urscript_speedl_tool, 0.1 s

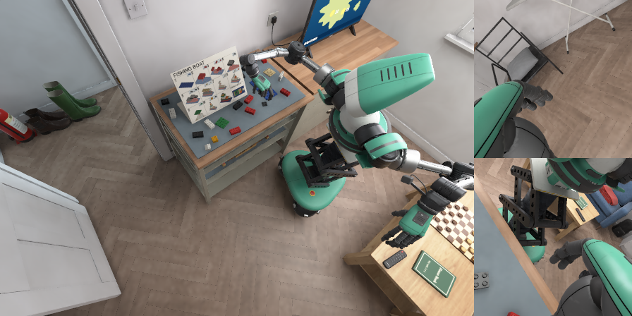R 180 888 874, 0 100 -1, 89 -1 -46, 80, tips 15 0 124, 23 94 125, 6 94 125, -10 40 66, -22 39 60. L 605 789 139, 0 100 -1, 58 0 82, 96, tips 15 12 123, 21 -106 124, 4 -106 125, -13 -107 122, -28 -104 102. Base. Camera 1054, 4 88 46, 100 -4 0

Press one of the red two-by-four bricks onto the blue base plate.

speedl(in_tool([-0.060, -0.102, 0.213, 0.00, 0.00, 0.00]), a=5) # right
rq_move(44) # right
set_thumb([0.000, 0.000, 0.000]) # right
set_index([0.000, 0.000, 0.000]) # right
set_middle([0.000, 0.000, 0.000]) # right
set_ring([0.000, 0.000, 0.000]) # right
set_little([0.000, 0.000, 0.000]) # right
speedl(in_tool([0.000, 0.000, 0.000, 0.00, 0.00, 0.00]), a=5) # left
rq_move(0) # left
set_thumb([0.000, 0.000, 0.000]) # left
set_index([0.000, 0.000, 0.000]) # left
set_middle([0.000, 0.000, 0.000]) # left
set_ring([0.000, 0.000, 0.000]) # left
set_little([0.000, 0.000, 0.000]) # left
set_base([0.000, 0.000, 0.00])
